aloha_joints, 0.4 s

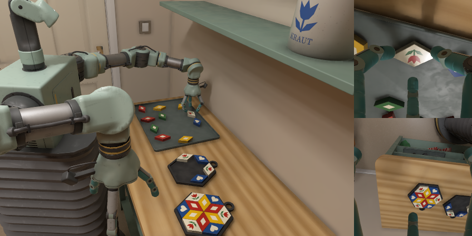R joints -16 119 26 120 -92 99 99, 355 -372 284, 0 0 -100, 0 100 0, 142, tips 0 -82 147, 71 41 147, -71 41 147. L joints 82 55 -93 57 -117 95 -50, 551 519 50, 0 0 -100, 92 -39 0, 57, tips 0 36 147, 32 -18 147, -31 -18 147. Torso joints 394. Base. Camera 468 -773 749, 0 86 -51, 100 2 4
[1.440, 0.963, -1.621, 1.000, -2.050, 1.664, -0.866, 0.40, 0.000, 0.036, 0.147, 0.032, -0.018, 0.147, -0.031, -0.018, 0.147, -0.279, 2.084, 0.462, 2.101, -1.606, 1.728, 1.730, 1.00, 0.000, -0.082, 0.147, 0.071, 0.041, 0.147, -0.071, 0.041, 0.147, 0.394, 0.000, 0.000, 0.000]

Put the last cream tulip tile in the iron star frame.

[1.409, 0.956, -1.611, 0.993, -2.044, 1.632, -0.851, 0.40, 0.000, 0.037, 0.147, 0.032, -0.018, 0.147, -0.031, -0.018, 0.147, -0.280, 2.085, 0.462, 2.100, -1.606, 1.727, 1.730, 1.00, 0.000, -0.082, 0.147, 0.071, 0.041, 0.147, -0.071, 0.041, 0.147, 0.394, 0.000, 0.000, 0.000]
